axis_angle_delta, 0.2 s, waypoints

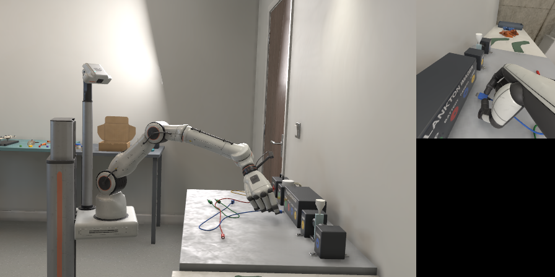R 709 -527 31, 47 -10 -87, -25 -97 -2, 3, tips 24 48 154, 26 83 157, 9 64 89, -14 61 79, -31 59 72. Base. Camera 14 -2087 507, 24 96 -11, 97 -24 3

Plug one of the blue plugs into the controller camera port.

position: 0.4 0.1 0.0; rotation: 0.36 -0.81 0.46 1.1; gripper: 0.0; thumb: 0.1 0.4 -0.1; index: 0.1 -0.6 -0.3; middle: 0.0 0.0 0.0; ring: -0.1 0.1 0.0; little: 0.0 0.1 0.0
